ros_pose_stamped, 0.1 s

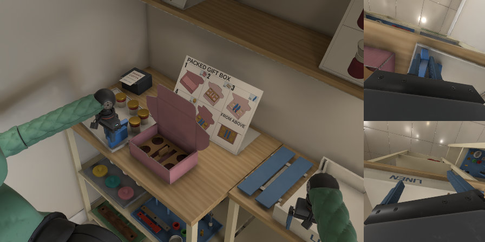R 597 -677 136, 0 0 -100, 0 100 0, 110. L 830 169 58, 0 0 -100, 36 93 0, 21. Base. Camera -239 -563 1225, 71 27 -65, 36 -93 0
right_pose: {position: {x: 0.5970, y: -0.6770, z: 0.1357}, orientation: {x: 0.002, y: -1.000, z: -0.001, w: 0.002}}
right_gripper: {position: 0.1100}
left_pose: {position: {x: 0.8299, y: 0.1686, z: 0.0580}, orientation: {x: -0.183, y: -0.983, z: -0.002, w: 0.001}}
left_gripper: {position: 0.0211}
base: {forward: 0.0000, left: 0.0000, turn_left: 0.000}

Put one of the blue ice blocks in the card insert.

right_pose: {position: {x: 0.5972, y: -0.6767, z: 0.1357}, orientation: {x: 0.003, y: -1.000, z: -0.002, w: 0.002}}
left_pose: {position: {x: 0.8298, y: 0.1682, z: 0.0586}, orientation: {x: -0.183, y: -0.983, z: -0.002, w: 0.001}}
left_gripper: {position: 0.0000}
base: {forward: -0.0001, left: -0.0002, turn_left: 0.000}
